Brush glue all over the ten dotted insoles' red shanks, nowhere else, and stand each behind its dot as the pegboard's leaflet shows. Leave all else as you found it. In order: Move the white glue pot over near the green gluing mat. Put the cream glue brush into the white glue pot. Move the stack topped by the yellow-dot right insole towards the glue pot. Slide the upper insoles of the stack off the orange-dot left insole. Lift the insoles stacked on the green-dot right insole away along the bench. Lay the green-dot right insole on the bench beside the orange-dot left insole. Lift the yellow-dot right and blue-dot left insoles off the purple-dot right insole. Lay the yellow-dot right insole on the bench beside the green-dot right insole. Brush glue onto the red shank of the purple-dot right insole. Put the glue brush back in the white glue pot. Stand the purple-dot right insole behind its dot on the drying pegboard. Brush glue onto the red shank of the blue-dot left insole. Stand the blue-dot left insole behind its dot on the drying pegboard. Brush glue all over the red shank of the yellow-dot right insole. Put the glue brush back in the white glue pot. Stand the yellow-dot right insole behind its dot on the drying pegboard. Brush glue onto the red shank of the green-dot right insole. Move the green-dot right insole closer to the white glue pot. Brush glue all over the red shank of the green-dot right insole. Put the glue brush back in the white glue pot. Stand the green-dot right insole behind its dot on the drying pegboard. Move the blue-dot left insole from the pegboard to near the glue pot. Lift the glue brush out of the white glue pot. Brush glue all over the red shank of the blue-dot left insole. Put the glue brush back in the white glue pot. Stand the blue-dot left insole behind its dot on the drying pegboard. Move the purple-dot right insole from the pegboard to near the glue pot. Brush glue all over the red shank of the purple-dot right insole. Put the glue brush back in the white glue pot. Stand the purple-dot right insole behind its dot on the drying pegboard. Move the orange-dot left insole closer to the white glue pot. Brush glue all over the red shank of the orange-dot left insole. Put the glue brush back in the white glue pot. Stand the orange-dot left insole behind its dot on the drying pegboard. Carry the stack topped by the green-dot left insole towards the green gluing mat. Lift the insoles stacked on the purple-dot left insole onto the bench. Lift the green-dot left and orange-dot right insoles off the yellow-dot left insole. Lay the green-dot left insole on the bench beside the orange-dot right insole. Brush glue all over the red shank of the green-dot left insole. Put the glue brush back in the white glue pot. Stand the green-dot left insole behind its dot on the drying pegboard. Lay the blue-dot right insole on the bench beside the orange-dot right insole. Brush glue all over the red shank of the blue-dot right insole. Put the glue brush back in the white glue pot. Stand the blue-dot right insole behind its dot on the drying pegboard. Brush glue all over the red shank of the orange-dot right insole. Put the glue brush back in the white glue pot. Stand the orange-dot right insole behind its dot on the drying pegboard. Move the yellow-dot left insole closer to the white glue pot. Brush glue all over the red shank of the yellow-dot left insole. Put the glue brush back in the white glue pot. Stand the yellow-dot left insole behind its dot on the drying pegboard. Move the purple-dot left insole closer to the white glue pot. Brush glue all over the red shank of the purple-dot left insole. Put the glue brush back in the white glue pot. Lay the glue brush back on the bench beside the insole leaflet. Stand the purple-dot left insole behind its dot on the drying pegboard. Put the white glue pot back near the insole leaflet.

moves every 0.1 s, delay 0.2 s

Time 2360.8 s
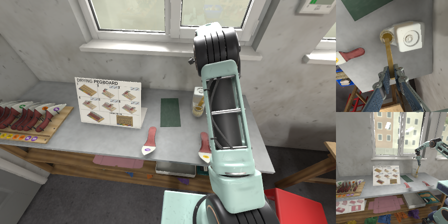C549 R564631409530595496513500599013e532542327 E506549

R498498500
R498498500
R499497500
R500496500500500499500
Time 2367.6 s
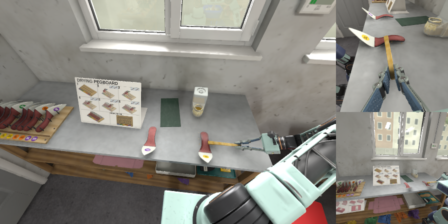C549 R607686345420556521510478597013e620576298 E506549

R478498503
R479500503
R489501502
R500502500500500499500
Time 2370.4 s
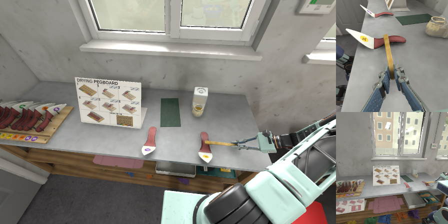C549 R603686345423560521510478597013e618571299 E506549

R501495511490501500500
R484490524483501502500
R484493519487499501500
R494498506
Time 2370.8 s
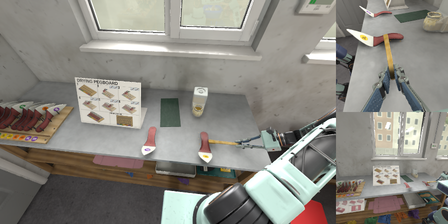C549 R607685347423561518511484598013e617574301 E506549

R500499500
hold
R498500503498501500500
R490501514488500501500
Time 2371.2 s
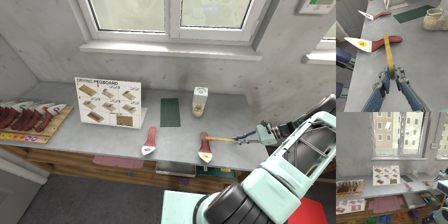C549 R603683351422562510510496599013e613574307 E506549

R483502523478500501500
R486504520482499500500
R495504511
R502504511498501500500
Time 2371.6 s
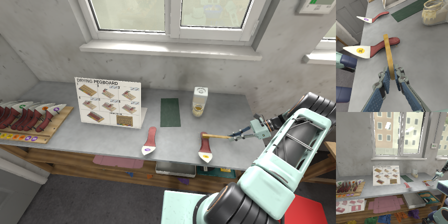C549 R599684358422562497510517598013e608578314 E506549

R503504517498501499500
R503505520498500499500
R503504519498500500500
R504504518500500500500
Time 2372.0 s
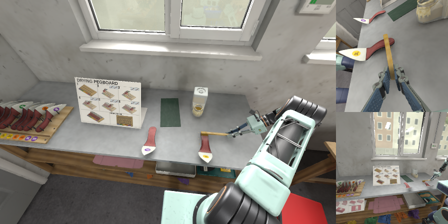C549 R599686364423563494510522597013e606585319 E506549

R503504516502500499500
R500497501503500499500
R497490483503501499500
R496489468
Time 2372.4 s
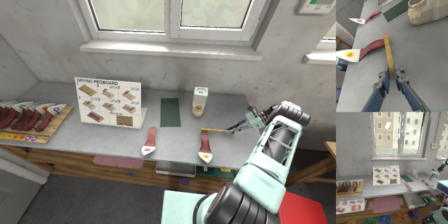C549 R600687371423563494509521597013e604595321 E506549

R494494464501499500500
R496500479
R500503499499499500500
R502505513497499500500
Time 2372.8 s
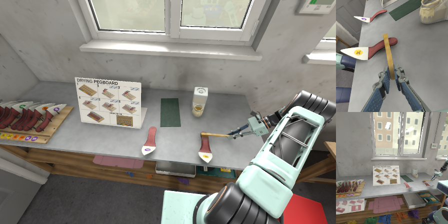C549 R598684358423564497511518598013e606579317 E506549

R503505518497500500500
R503504520498500499500
R504504519498500499500
R503504519500501499500
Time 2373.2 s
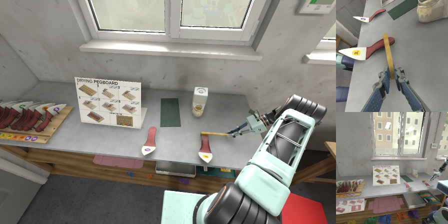C549 R599686364424564493510522597013e605584319 E506549

R503504517502501499500
R500497501503500499500
R496490482503500500500
R495489468
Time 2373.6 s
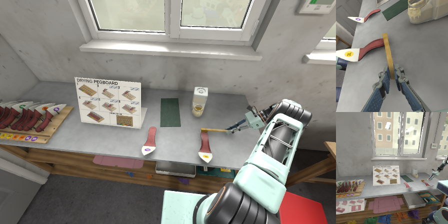C549 R600687371425565493510522597013e603593321 E506549

R495494464501500500500
R497500480
R500503500498499500500
R502505513497499500500
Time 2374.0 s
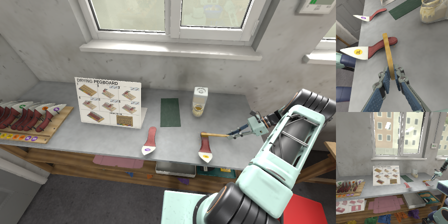C549 R598684360425566496511518598013e605577317 E506549

R503505518498499499500
R503504519498500499500
R503504520498501499500
R503505520
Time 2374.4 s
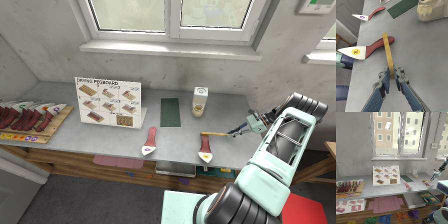C549 R599686364425566493509521597013e604582319 E506549

R504503516502500500500
R500497500503500500500
R496490482503500499500
R495489469
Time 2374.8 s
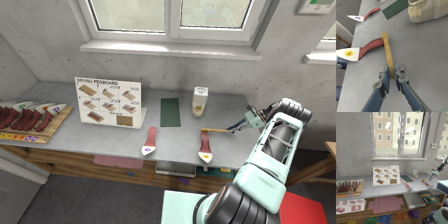C549 R600687371426566493510521597013e603592321 E506549

R495493464501500500500
R497500480
R500503500499499500500
R501505513497499500500
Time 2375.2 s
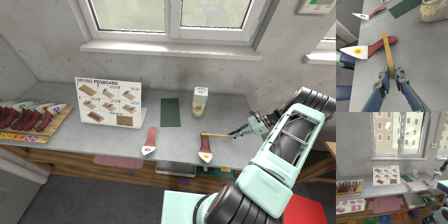C549 R598684358426567496511518598013e605576318 E506549

R502505518497500499500
R504504519498500499500
R504504519498500499500
R504505519500500499500
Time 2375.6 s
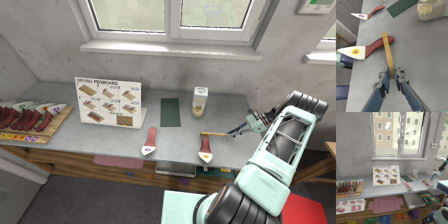C549 R599685364427568492510522597013e604581320 E506549

R503504516
R500497501503501500500
R496490483503501500500
R495489469503500499500
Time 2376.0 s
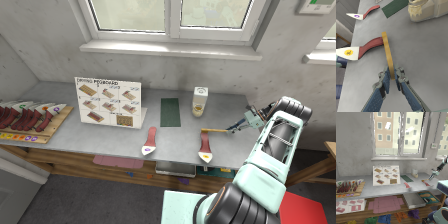C549 R600687371427568492509522597013e602590322 E506549

R494494464
R496499480
R500503500498499500500
R502505513497499500500
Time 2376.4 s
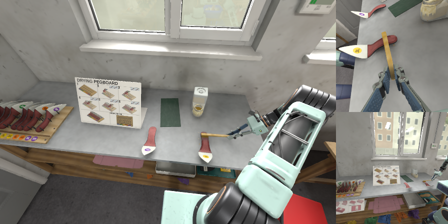C549 R598684358428569495511518598013e604574318 E506549

R503505518497500500500
R503504519
R504504519498500499500
R504505520500500499500
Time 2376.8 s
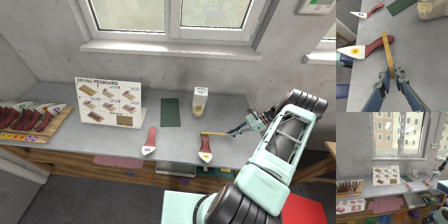C549 R599685364428569492510522597013e603580320 E506549

R503504516502500499500
R501494491503501500500
R499485464505501500500
R499486455514500498500
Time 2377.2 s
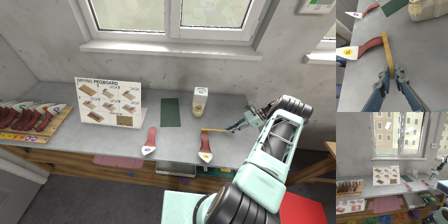C549 R600687371429570491509522597013e602588322 E506549

R499493458522499497500
R498498464523499498500
R499499478515499499500
R500499493
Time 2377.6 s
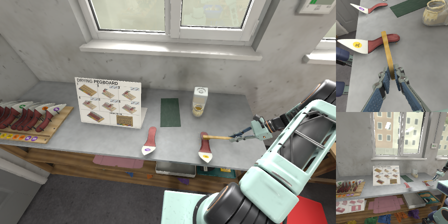C549 R600682352431572510511497599013e607565311 E506549

hold
hold
R496502518485501501500
R491504536471501502500
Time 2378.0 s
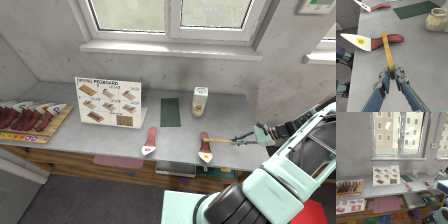C549 R600682349431571515510488599013e610560304 E506549

R491506533475499501500
R496505516489500500500
R501503509497501500500
R502503513498500500500
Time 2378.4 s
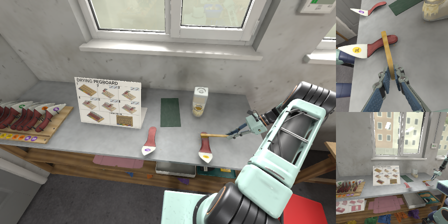C549 R597684359430571494509518598013e602572318 E506549

R502504516498500499500
R503504516498500499500
R504503515
R504504514501500499500
